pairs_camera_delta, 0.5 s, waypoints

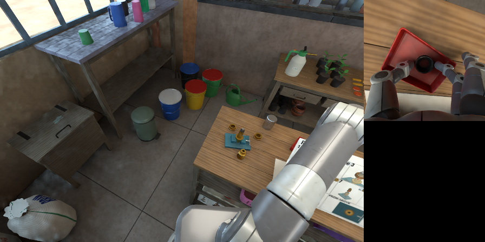R 736 166 971, 11 55 83, 95 18 -25, 51, tips 0 -38 175, 30 98 175, 0 36 178, -30 97 175. Base. Head 4 50. Camera 1724, 0 -64 -77

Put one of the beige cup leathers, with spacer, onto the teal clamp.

position x=-8 y=-50 z=-56 rotation rx=-0.4 ry=-2.4 rz=-2.3 grip=+7 thumb thumb_x=+0 thumb_y=-3 thumb_z=+1 index index_x=+0 index_y=+26 index_z=-18 middle middle_x=+0 middle_y=+3 middle_z=+0 ring ring_x=+0 ring_y=+27 ring_z=-17 | base forward=+0 left=+0 turn_left=+0.0
